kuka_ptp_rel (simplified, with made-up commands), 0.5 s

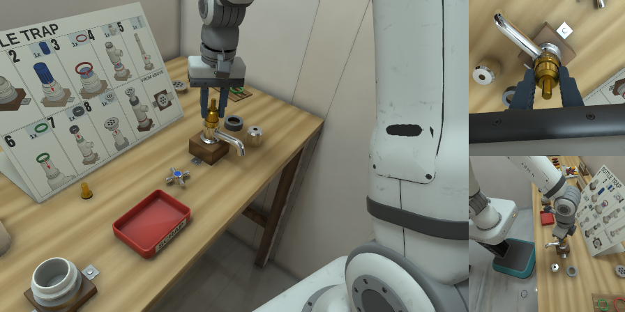R joints 6 26 109 0 46 -167, 556 -53 941, 0 0 -100, 34 94 0, 28. Torso joints 482. Camera 51 268 1332, 59 -47 -65, -53 -84 12

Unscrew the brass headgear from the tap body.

GRIP(42.9)
